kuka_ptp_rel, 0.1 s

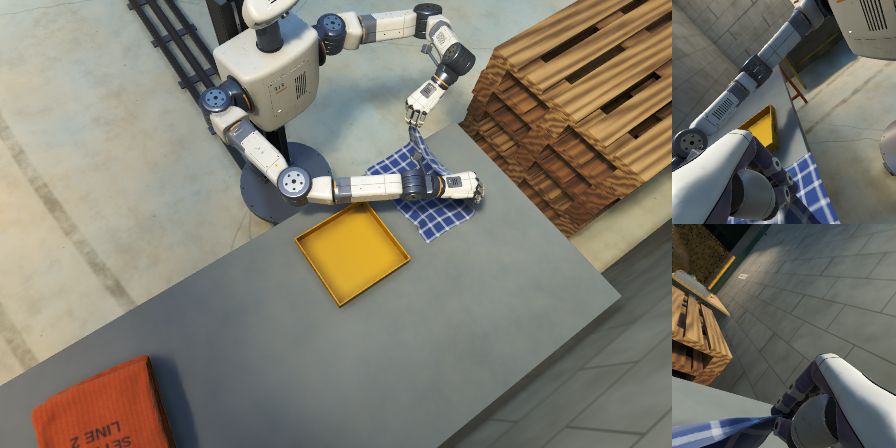R joints 84 2 -80 53 85 -18 -6, 748 180 942, 40 50 -77, 48 60 64, 0, tips 14 35 124, 19 46 124, 4 46 125, -13 47 121, -28 50 110. L joints 80 65 -59 105 128 -82 -50, 447 219 959, -1 -17 -99, 6 98 -17, 0, tips 11 -45 123, 21 -45 124, 4 -50 127, -13 -47 122, -27 -49 109. Torso joints 532. Base. Camera 878 -531 2006, -28 29 -91, 68 73 2

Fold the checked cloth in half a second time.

R: PTP_REL {A1 -0.16, A2 0.88, A3 0.87, A4 0.52, A5 1.83, A6 -1.47, A7 -2.44}
L: PTP_REL {A1 1.57, A2 -0.69, A3 -1.91, A4 0.43, A5 0.20, A6 1.08, A7 0.45}
SET_torso({t1 -1.7})
